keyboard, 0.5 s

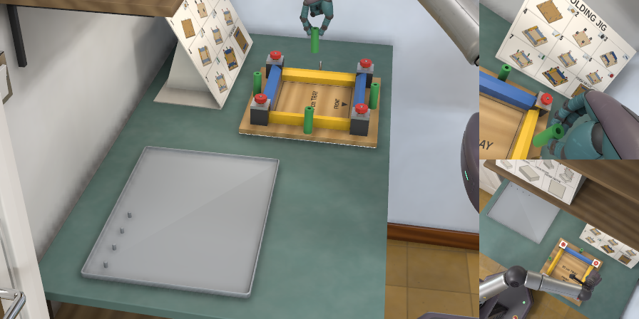R 209 784 1750, 0 100 0, -93 0 38, 11, tips 15 34 124, 23 62 125, 5 58 124, -10 43 56, -22 42 51. Base. Camera 1755, 0 57 82, 100 0 0

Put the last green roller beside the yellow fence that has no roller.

> d11 f30 w16 k1 x11 thumb -1 1 -1 index 0 -2 -1
